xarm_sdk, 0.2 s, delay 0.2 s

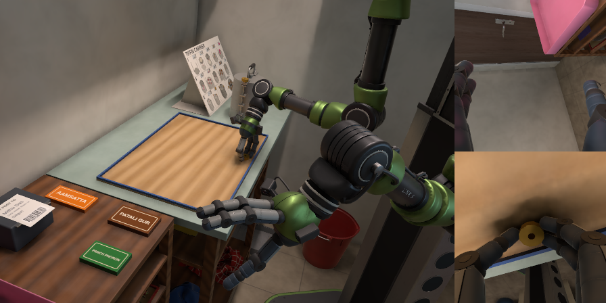R 318 -399 23, 0 -1 -100, -71 -71 1, 24, tips 0 -21 145, 12 20 147, -12 20 147. L 565 317 293, 92 18 -34, -33 -6 -94, 126, tips 0 75 145, 12 -74 147, -12 -74 147. Base. Camera 672 670 663, -22 -84 -49, -97 19 12
right.set_servo_cartesian([318.3, -399.2, 23.0, 179.7, -0.4, -45.1])
right.set_gripper_position(161)
right.move_thumb(0.0, -21.0, 145.4)
right.move_index(11.5, 19.7, 146.8)
right.move_middle(-11.5, 20.2, 146.6)
left.set_servo_cartesian([565.2, 317.4, 293.4, -109.7, 0.1, -78.7])
left.set_gripper_position(850)
left.move_thumb(0.0, 75.2, 145.4)
left.move_index(11.5, -74.1, 146.5)
left.move_middle(-11.5, -74.1, 146.5)
base.move(0.0, 0.0, 0.0)

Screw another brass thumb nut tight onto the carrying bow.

right.set_servo_cartesian([318.1, -399.5, 22.7, 179.6, -0.4, -45.0])
right.set_gripper_position(40)
right.move_thumb(0.0, -8.8, 140.4)
right.move_index(11.5, 9.8, 143.3)
right.move_middle(-11.5, 9.3, 142.9)
left.set_servo_cartesian([565.3, 317.3, 293.4, -109.7, 0.1, -78.7])
base.move(-0.1, -0.1, 0.0)
